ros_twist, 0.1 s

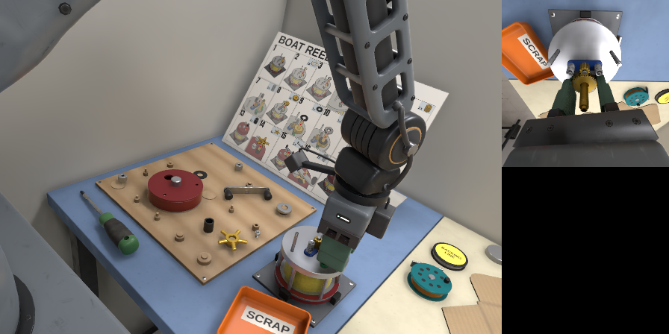R 485 -148 87, 0 0 -100, 99 16 0, 36. Base. Camera 58 -277 455, 70 49 -52, 64 -75 15

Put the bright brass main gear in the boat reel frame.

twist: {linear: {x: 0.000, y: 0.000, z: 0.000}, angular: {x: 0.00, y: 0.00, z: 0.00}}
gripper: {position: 0.051}
cmd_vel: {linear: {x: 0.000, y: 0.000}, angular: {z: 0.00}}
